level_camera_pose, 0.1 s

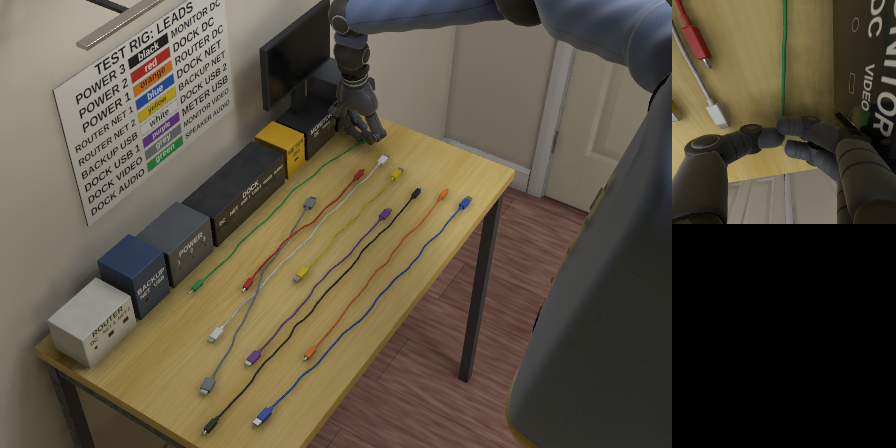R 69 1351 1711, 12 98 14, -66 -3 75, 0, tips 0 -12 156, 15 1 156, -15 12 157. Base. Camera 1370, 0 69 72, 100 0 0
R517838678512598514434497575000t500500500i500500500m500500500 B500500500

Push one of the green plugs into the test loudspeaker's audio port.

R515838677516598513432501573000t500503499i500502502m500498500
